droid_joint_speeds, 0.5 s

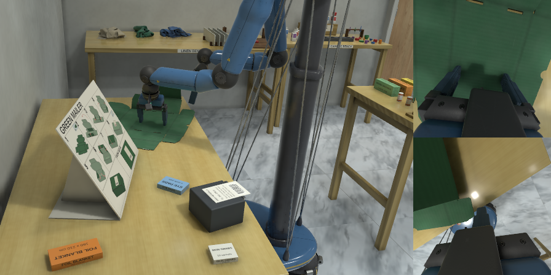R joints -4 -20 112 -1 -80 5, 357 -198 38, 22 0 -98, -1 -100 0, 0. L joints -15 11 76 16 -83 -77, 480 44 18, 0 -27 -96, -100 1 0, 94. Torso joints 750. Base. Camera 56 1596 671, 11 -91 -41, -99 -15 6

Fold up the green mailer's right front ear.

[-0.09, 0.03, -0.13, -0.03, 0.11, 0.09, 1.00, 0.00, 0.00, 0.00, 0.00, 0.00, 0.00, 0.00, 0.000, 0.000, 0.000, 0.000]
